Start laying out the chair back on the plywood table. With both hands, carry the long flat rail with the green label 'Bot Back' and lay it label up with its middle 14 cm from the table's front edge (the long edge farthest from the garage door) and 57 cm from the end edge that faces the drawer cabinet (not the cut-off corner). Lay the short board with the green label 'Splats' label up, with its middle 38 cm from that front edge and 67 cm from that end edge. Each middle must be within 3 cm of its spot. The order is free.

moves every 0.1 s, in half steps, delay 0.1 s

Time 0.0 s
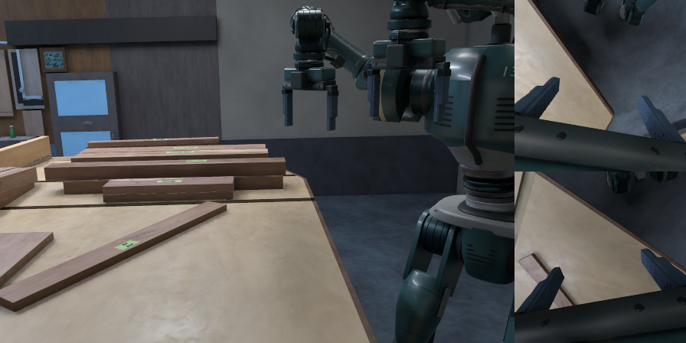C514 R528541509501600501572500430110e535481584 L563530451501600500572500431110e621487405

hold
R497500501500502500500
R487496498497508501500
R468490498492520502500
R446484498483536503500e496532521
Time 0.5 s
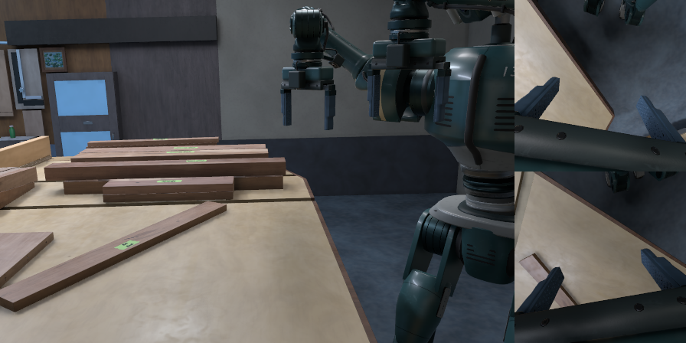C514 R526540509500600499569499427110e535481584 L563530451501600500572499431110e621487405

R424480503479550503500e491546528
R405478510476564501500e489556528
R388482517475576498500e487564527
R376492529473586494500e482576524
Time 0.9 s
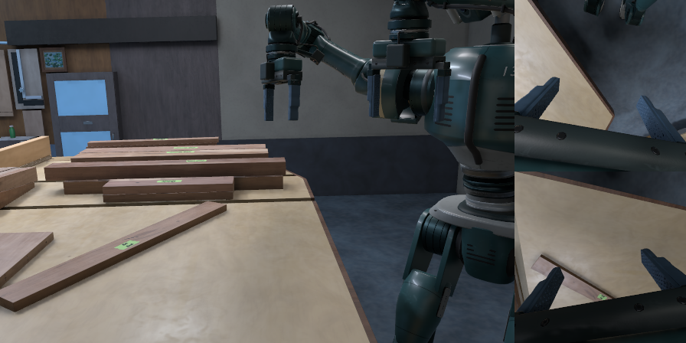C514 R512537510497599486541489410110e534490589 L563529451501600500572500431110e621487405

R367506539472594489500e480586520
R363524544472600481500e475592510
R365546545476604475500e467594492
R373568541482604469500e462594478
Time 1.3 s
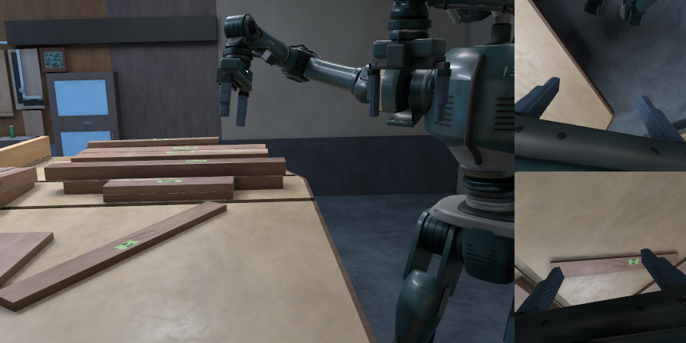C514 R481539518490595469466468411110e529507593 L563529451501600500572500431110e621487405

R385588532487604465500e459592464
R399600520493600464500e454592446
R414606503500594464500e457568438
R431602486508586467500e456554425
